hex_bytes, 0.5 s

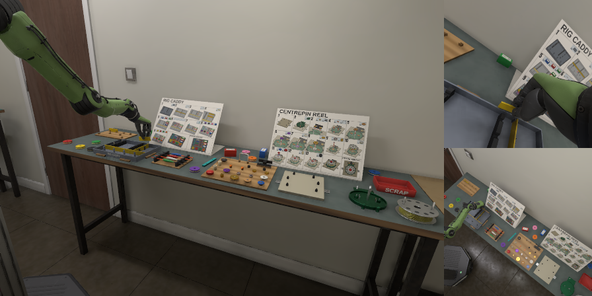R -433 390 1307, 8 100 5, 46 -8 88, 0, tips 14 38 124, 24 51 126, 7 54 125, -10 43 56. Base. Camera 455, 1 32 95, 100 -3 0

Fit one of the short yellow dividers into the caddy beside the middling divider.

804806806800800800FFF80080080080080080080080080080080080074E8027B7
